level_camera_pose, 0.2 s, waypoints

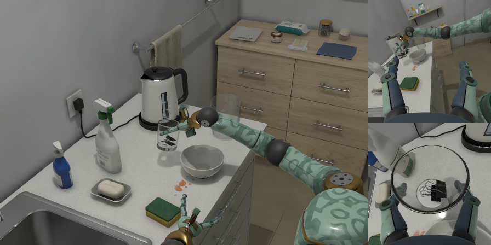R -65 833 1266, -73 57 38, 60 27 75, 69, tips 0 -39 97, 0 41 97. L 27 748 799, 39 7 92, 85 36 -39, 83, tips 0 50 96, 0 -49 97. Camera 967, -1 53 85, 100 2 0
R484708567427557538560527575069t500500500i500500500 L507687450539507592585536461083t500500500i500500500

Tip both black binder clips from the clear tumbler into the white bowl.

R486703563423554534559541569054t500535494i500450486 L507687450539507592585537461083
